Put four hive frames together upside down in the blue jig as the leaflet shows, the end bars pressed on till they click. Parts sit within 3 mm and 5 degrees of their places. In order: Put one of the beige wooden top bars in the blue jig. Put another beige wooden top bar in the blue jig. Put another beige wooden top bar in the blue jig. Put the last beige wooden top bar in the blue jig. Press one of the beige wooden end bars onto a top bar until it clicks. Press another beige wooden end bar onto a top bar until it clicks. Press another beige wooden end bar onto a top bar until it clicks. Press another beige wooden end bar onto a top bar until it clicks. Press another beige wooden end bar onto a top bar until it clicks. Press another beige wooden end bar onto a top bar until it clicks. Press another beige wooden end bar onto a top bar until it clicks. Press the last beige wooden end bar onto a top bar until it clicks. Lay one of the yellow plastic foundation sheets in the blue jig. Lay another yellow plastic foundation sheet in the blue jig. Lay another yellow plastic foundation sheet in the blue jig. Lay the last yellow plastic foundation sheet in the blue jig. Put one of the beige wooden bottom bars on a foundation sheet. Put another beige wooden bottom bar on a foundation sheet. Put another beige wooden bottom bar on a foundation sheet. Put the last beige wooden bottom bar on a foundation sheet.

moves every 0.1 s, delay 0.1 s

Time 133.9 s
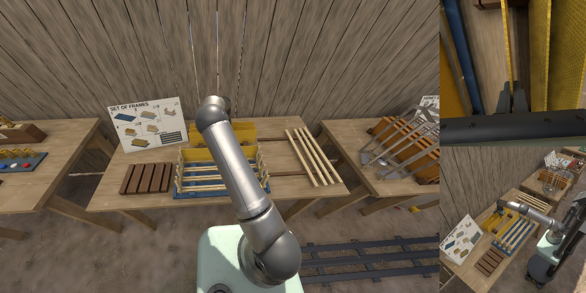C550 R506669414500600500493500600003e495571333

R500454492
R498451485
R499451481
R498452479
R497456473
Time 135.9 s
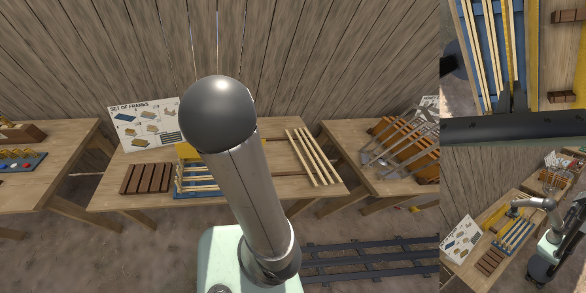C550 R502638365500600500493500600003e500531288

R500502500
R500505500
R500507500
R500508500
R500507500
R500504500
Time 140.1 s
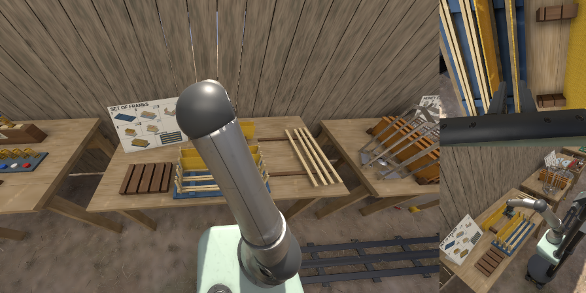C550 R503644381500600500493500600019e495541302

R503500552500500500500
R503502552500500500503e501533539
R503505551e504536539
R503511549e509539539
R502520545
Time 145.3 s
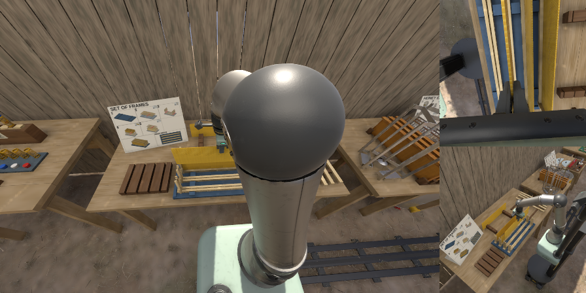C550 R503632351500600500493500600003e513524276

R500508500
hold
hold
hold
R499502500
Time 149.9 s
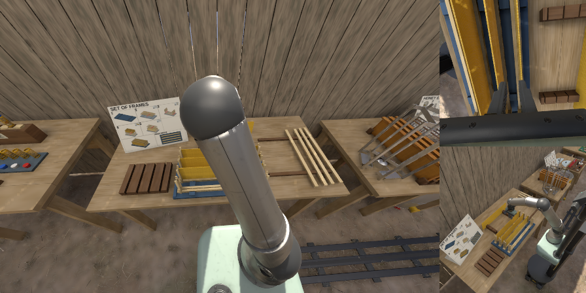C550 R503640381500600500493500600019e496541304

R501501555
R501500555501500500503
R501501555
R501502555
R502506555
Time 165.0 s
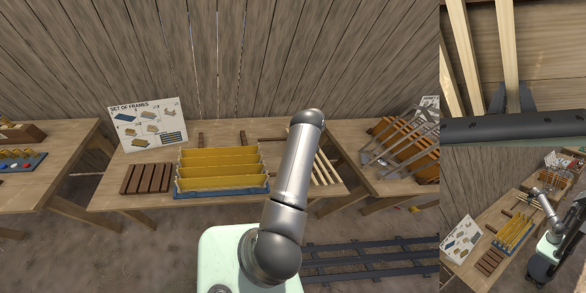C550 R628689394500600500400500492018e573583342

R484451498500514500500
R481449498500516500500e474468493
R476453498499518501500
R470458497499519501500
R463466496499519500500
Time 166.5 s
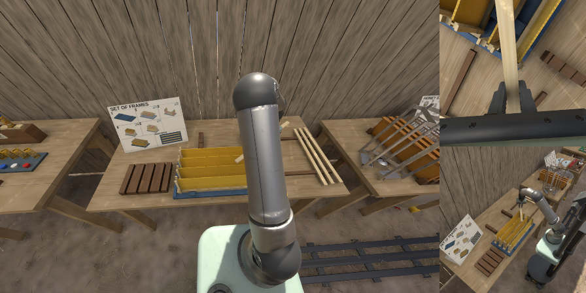C550 R560653386500600500436500577018e521546323

R445500494500515500500
R444500495500516501500e468499484
R445501495500516501500
R445501494500517500500
R445501494500518500500
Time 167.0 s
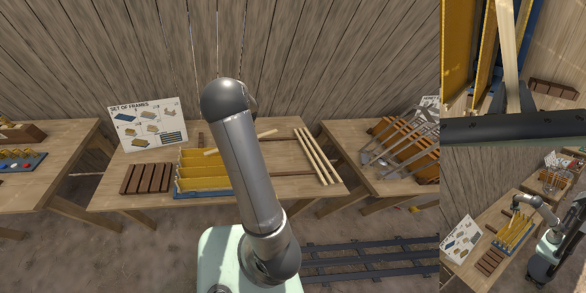C550 R529653383500600500463500593018e503544314

R445502494500517500500
R448503495499516500500
R458506496499512501500e476509490
R471509497500508501500
R486509499
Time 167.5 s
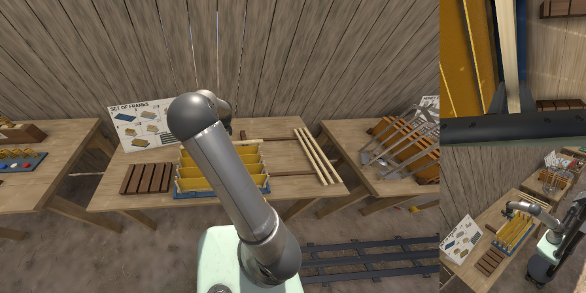C550 R503655380500600500490500600018e488547306

R496505500500501500500
R500502500
hold
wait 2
R501503500
R501505500
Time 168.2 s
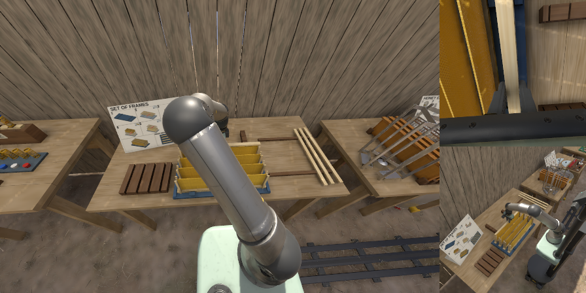C550 R501657380499600500492500600018e486549306

R500507501
R500507500
R500507500
R500506500
hold
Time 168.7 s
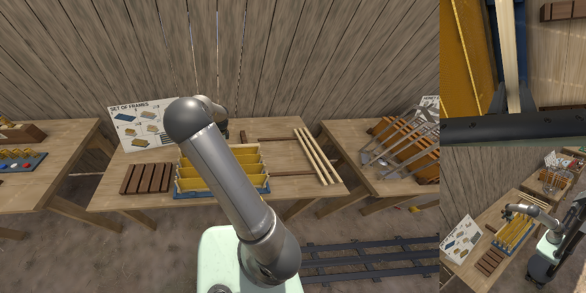C550 R501661380500600500492500600018e485551307

hold
R500501500500500500513
hold
hold
hold
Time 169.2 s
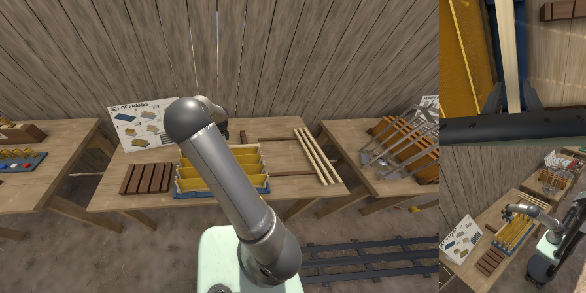C550 R501662380500600500492500600031e485551308

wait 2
R500493500
R501484500
R502472500
R505461500
R514456501500499500500
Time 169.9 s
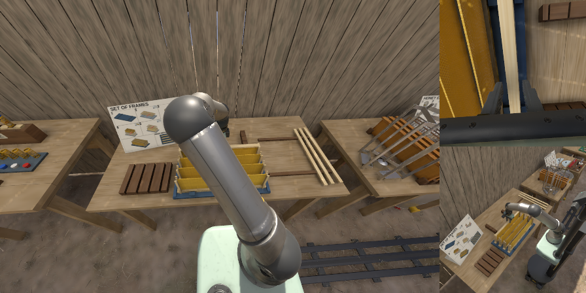C550 R501655380500600500492500600031e487548305

R524457503500497500500
R536466504500491500500
R545476505500485500500e523489504
R550487505500484500500
R552494506500484500500
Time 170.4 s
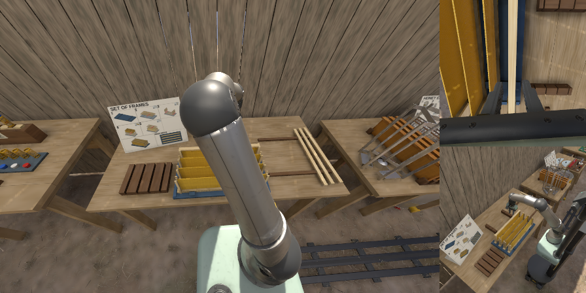C550 R517635382499600500479500598031e498539301

R554498506499485499500
R554500506500486499503
R554501505500486500500
R554500505500486500500
R553500506500486500500e523506518
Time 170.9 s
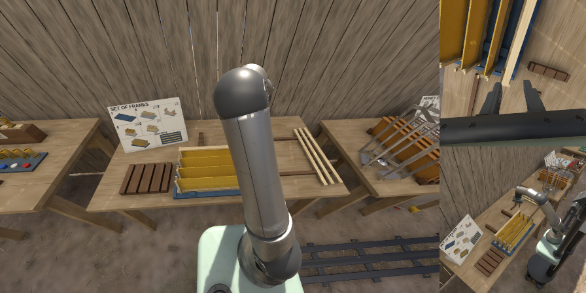C550 R546633385500600500452500588034e512538310

R553500506500486500500
R554500506500486500500
R554500506501486500500
R554501505501485499500
R553502505500485499500
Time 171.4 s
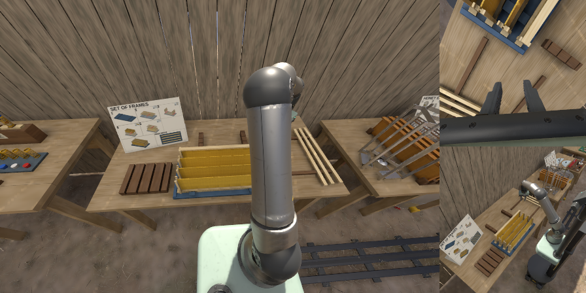C550 R579633388499600500428500570034e531543321

R553505506500485500500
R552510506500485500500e533519518
R551518505500485500500e532522518
R547524505501484500500e534523517
R544530505501484500500
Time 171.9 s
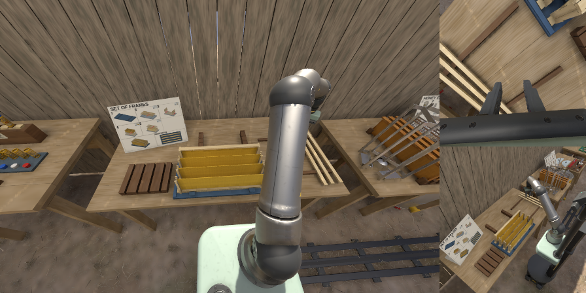C550 R605638391500600499413500549034e546551330

R541535504501485499500
R536539504500486499500
R533542503500486500500
R531544504501485500500
R531544503501486500500
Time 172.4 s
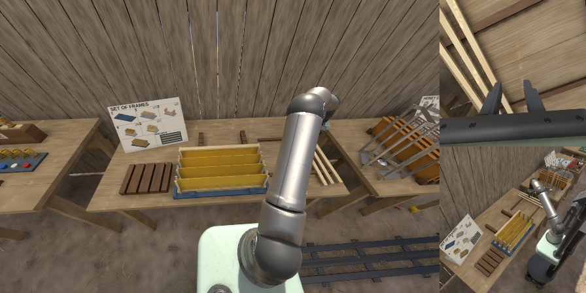C550 R627658394500600499402500521034e564567337

R531543503501486499500
R529542503501487499500
R522536503500490500500
R514528502500493500500
R506517501
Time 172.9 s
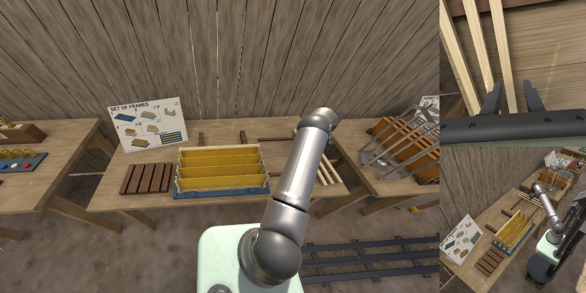C550 R642681395499600499400499497034e580587340

R502507500
R500502501
hold
hold
hold
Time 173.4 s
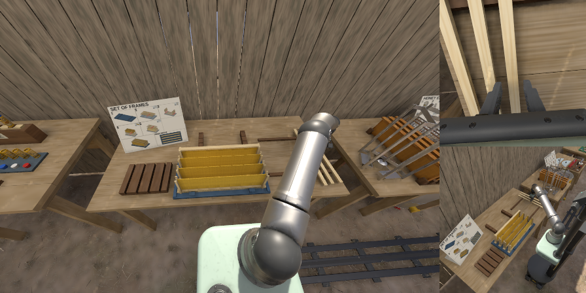C550 R644686396500600500400500494034e582591340

R499503500
R499508500
R499514500e498509503
R500518500
R500516500
R501511500
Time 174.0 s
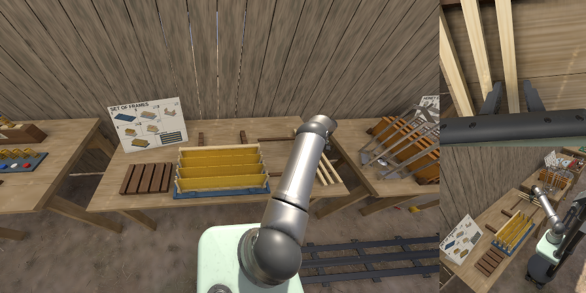C550 R644692396500600500400500494034e583596341

R500505500
hold
hold
R500500500500500500466
hold
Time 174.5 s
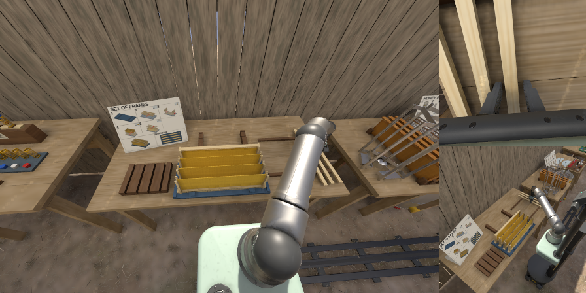C550 R644694396500600500400500494034e583597341

hold
hold
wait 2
R500493500
R498485500
R488474498500505500500
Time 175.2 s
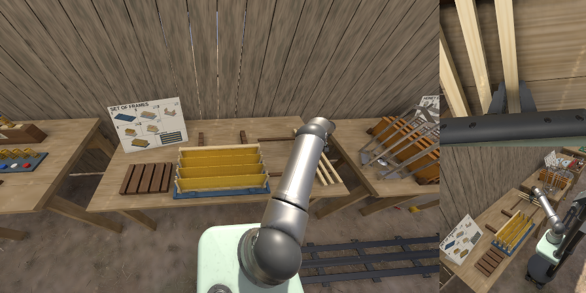C550 R644692396500600500400500494018e582594341

R478465495500510500500
R470459493500513500500
R466458492499514500500
R464458492499515500500
R461460492499516500500e461462492
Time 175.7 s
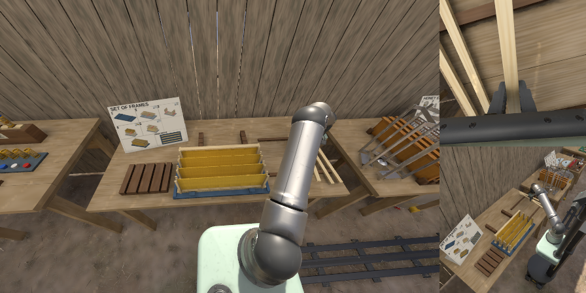C550 R631674393500600500401500512018e570575340

R458464491499517501500e460466491
R454470491500517501500e460468488
R451476490500516500500
R448483489499516500500
R446489489499516501500
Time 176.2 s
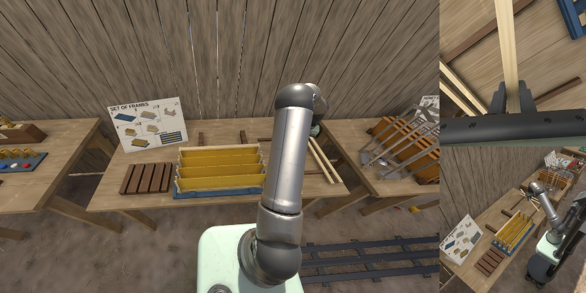C550 R605655387500600501411500545018e544552331

R446494489499516501500
R446498488499515500500
R445500489500515500500e462487484
R445500488500515500500
R445500488499515500500
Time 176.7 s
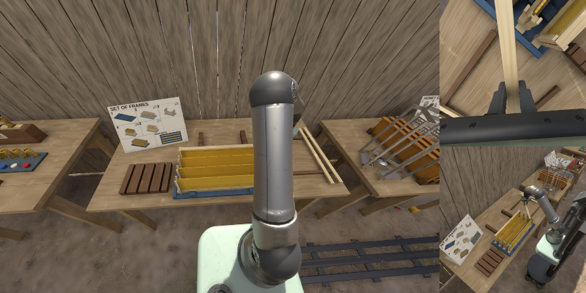C550 R575653381500600501428500570018e524544321

R446500489499515500500
R446500489500514501500
R445500489500515501500
R445500488500515500500e468496478
R445500488500515500500
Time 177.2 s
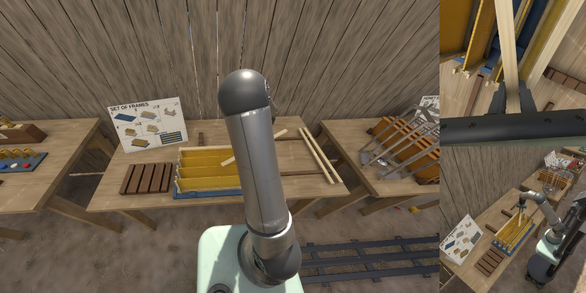C550 R547653375500600500449500586018e511540312

R445500488500514500500
R446500489499513500500
R446501489499512500500
R447503489500512500500
R451505489500513501500e474506482
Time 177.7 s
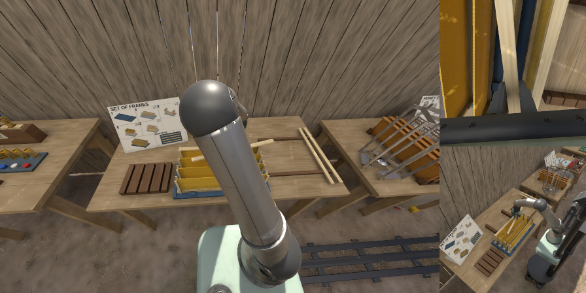C550 R517653368500600500473500596018e495539300

R466507493500513501500e479508489
R484509497500510500500
R495507499500506500500
R499505500
hold
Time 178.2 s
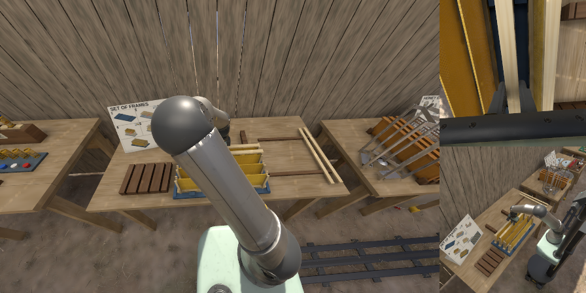C550 R502656365500600500493500600018e486543295

hold
R500500500
hold
hold
R501502500
R501505499
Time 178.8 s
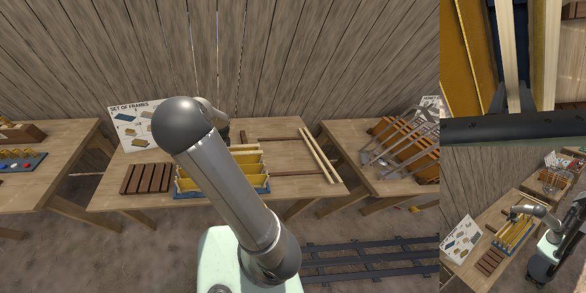C550 R502657365500600500493500600018e486543295

R501506500
R500506500
R500506500
R500506500
R500504500
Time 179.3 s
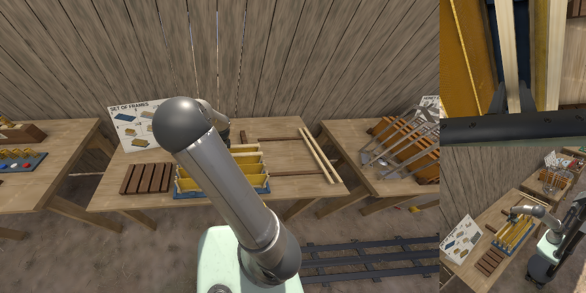C550 R502661365500600500493500600018e485544297

hold
hold
R500500500500500500513
hold
hold
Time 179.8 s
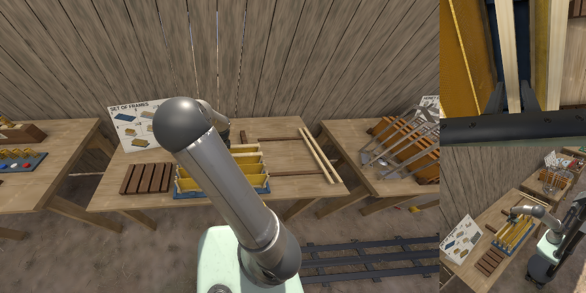C550 R502661365500600500493500600031e485544297

hold
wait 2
R500494500
R500485500
R502472500
R505461501
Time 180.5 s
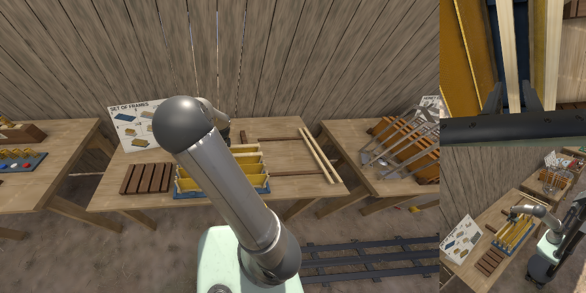C550 R502657365500600500493500600031e486543296

R514456503500499500500
R524457505500497500500
R535466508500491500500e521488498
R544476509499486499500
R549487511499485499500
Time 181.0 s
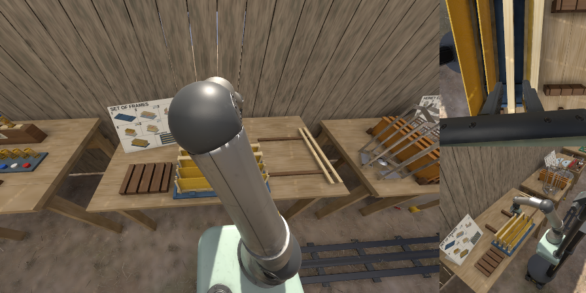C550 R515635368500600501483499599031e496534289

R552494511500486500500
R553499511500486500500
R553500511500486500500
R553500511500487500500
R552500511500487500503
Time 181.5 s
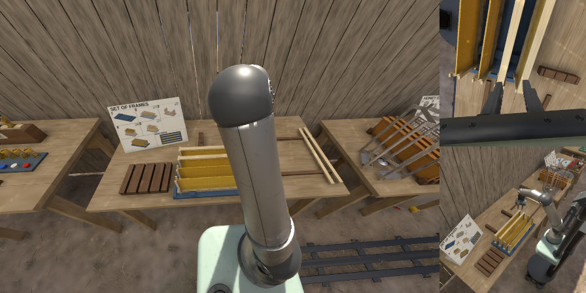C550 R547633374500600500455500589031e511533302

R552500512500487500500e520508525
R553500512500487500500e520510525
R553500511501486499500
R553500511501486499500
R552500511500487500500
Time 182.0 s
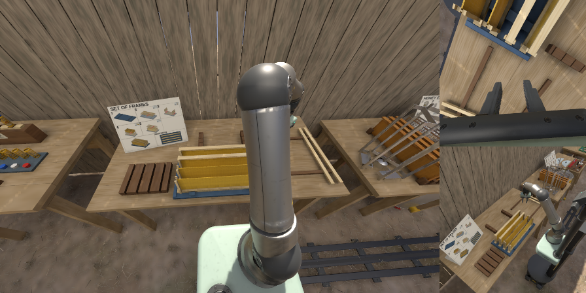C550 R576633381500600500433500574034e525539315

R552501512500487500500
R553501511500487500500
R553502511500486500500
R552506511501486500500e534521520
R551511511501486500500
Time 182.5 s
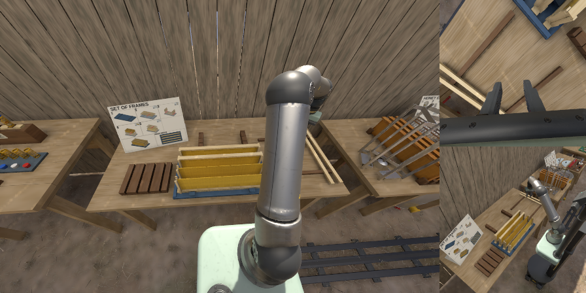C550 R605634387500600500416500555034e543548327

R549518511500486499500
R547524510500485499500
R542530509501485500500
R539535508501486500500
R535540508501486500500
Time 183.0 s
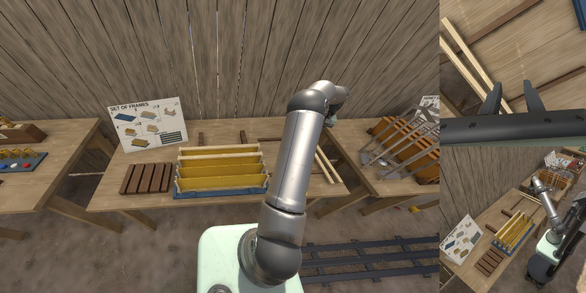C550 R628646392499600500405500532034e560561334

R532543507501486499500
R531544507500487499500
R530544507500487500500
R529545507501487500500
R528543506501488499500
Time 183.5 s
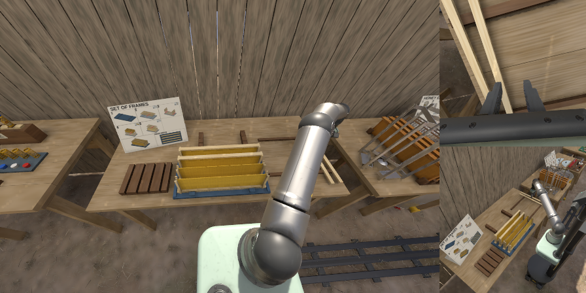C550 R645670396499600499400499506034e579583339

R522536505501491499500
R514529504500494500500
R506517503500497500500
R502508502
R499501501501500499500
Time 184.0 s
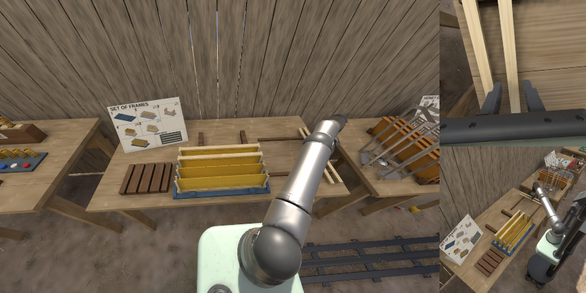C550 R654685398499600499400499493034e591604337

hold
hold
hold
R500504500
R500508500
R500515500
